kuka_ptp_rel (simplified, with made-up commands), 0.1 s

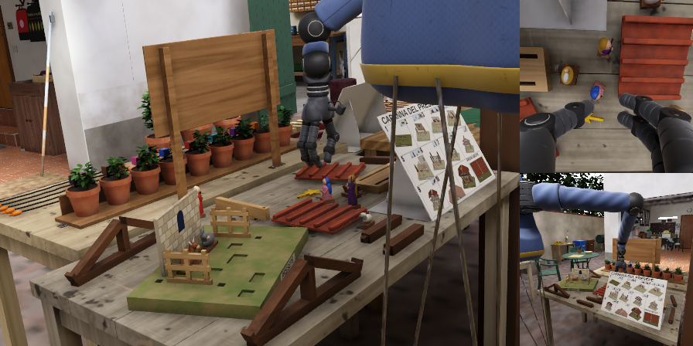R joints 90 47 -124 94 -55 -1 43, 746 -381 138, 0 3 -100, -7 100 3, 36, tips 0 -30 177, 15 28 178, -15 28 178. Torso joints 913. Base. Camera -355 817 554, 73 -64 -26, -67 -73 -9

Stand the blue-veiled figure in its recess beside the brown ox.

PTP_REL {A1 -1.29, A2 0.43, A3 1.42, A4 -0.92, A5 -0.50, A6 -0.31, A7 -0.88}
GRIP(35.2)
SET_torso({t1 -1.8})
